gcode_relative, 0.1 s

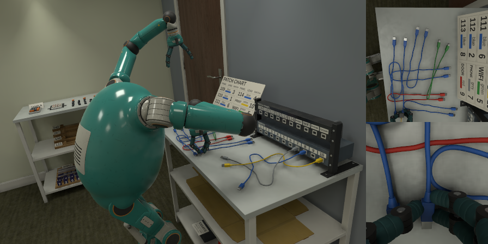R 326 -101 816, 1 -3 -100, 96 -27 2, 6, tips 0 -12 144, 12 11 146, -12 12 146. L 457 206 1234, 17 5 -98, 95 -27 15, 126, tips 0 75 145, 12 -74 147, -12 -74 147. Base. Camera -347 -1053 1413, 49 80 -35, 82 -56 -11

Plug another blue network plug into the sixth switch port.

T1 G91 G1 X0.3 Y-1.6 Z13.8 A0.1 B0.1 C1.1 S0.0
